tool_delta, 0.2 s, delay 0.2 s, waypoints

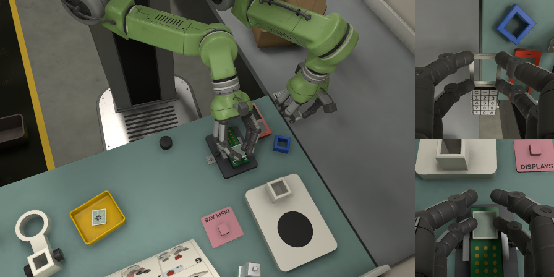R 113 714 362, 27 72 -63, -92 0 -39, 13, tips 18 -15 147, 18 14 147, -18 17 147, -18 -17 147. L 260 707 475, 0 100 0, -92 0 -40, 22, tips 18 18 145, 18 -20 146, -18 -20 146, -18 21 146. Base. Camera 792, 4 88 48, 100 -5 0

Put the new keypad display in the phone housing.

R497500504500500500499t500500500i500500500m500486495r500514494 L500500500501502500485t500476489i500537479m500534481r500462480 B500500500
